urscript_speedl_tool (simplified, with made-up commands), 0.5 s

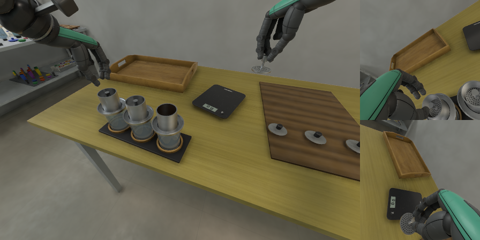R 218 117 361, 0 100 0, -36 0 93, 1, tips 16 38 124, 25 59 126, 6 49 123, -10 43 56, -22 42 51. L -224 181 366, 6 100 3, -18 4 -98, 22, tips 15 -28 125, 24 -65 125, 6 -65 125, -10 -40 66, -22 -39 60. Base. Head 0 24. Camera 530, 0 68 73, 100 0 0

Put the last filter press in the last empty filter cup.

right: speedl(in_tool([0.194, 0.014, 0.038, -0.08, 0.03, -0.11]), a=5)
right: rq_move(255)
right: set_thumb([0.000, 0.000, 0.000])
right: set_index([0.000, 0.000, 0.000])
right: set_middle([0.000, 0.000, 0.000])
right: set_ring([0.000, 0.000, 0.000])
right: set_little([0.000, 0.000, 0.000])
left: speedl(in_tool([-0.010, -0.007, -0.120, -0.07, -0.07, 0.27]), a=5)
left: rq_move(183)
left: set_thumb([0.000, 0.000, 0.000])
left: set_index([0.000, 0.000, 0.000])
left: set_middle([0.000, 0.000, 0.000])
left: set_ring([0.000, 0.000, 0.000])
left: set_little([0.000, 0.000, 0.000])
set_base([0.000, 0.000, 0.000])
set_head([0.00, 0.00])
